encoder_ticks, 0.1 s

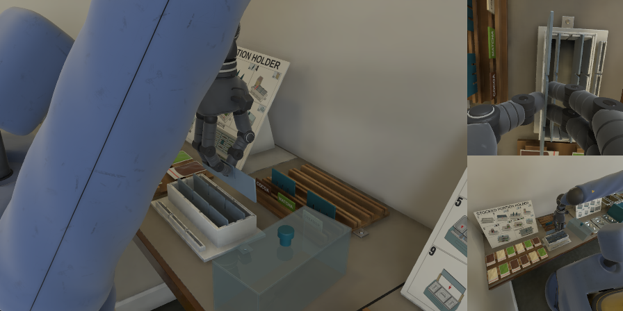R joints 153 5 -102 118 -53 51 14, 419 171 117, 2 -5 -100, -95 -32 -1, 0, tips 0 -10 175, 15 10 178, -15 10 177. Torso joints 279. Base. Camera 234 -607 518, 23 87 -44, 97 -25 -1
3783,2110,893,3391,1447,2629,2209,0,0,-10,175,15,10,178,-15,10,177,279,0,0,2048

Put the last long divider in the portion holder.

3769,2109,918,3413,1457,2644,2249,0,0,2,170,15,0,173,-15,1,173,278,0,0,2048
